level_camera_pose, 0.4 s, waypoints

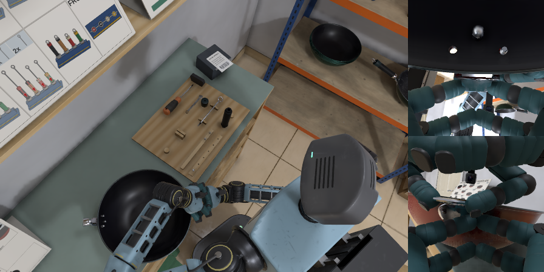R 24 1029 270, -90 -31 -29, -26 -16 95, 0, tips 19 -7 110, 19 8 110, -19 6 110, -19 -7 112. L 95 1002 264, 56 82 13, -22 0 97, 20, tips 19 18 108, 19 -18 108, -19 -5 107, -19 5 107. Base. Camera 1090, 8 88 46, 100 -9 0
R506757317410469471474484595000t500500500i500500500m500500500r500500500 L524750316556582513478500597020t500500500i500500500m500500500r500500500 B500500500

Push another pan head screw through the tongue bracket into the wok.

R506757317409469471475484596000t500504498i500494496m500498498r500502499 L524750316556582513478500597022t500502500i500498500m500498500r500502500 B500501500
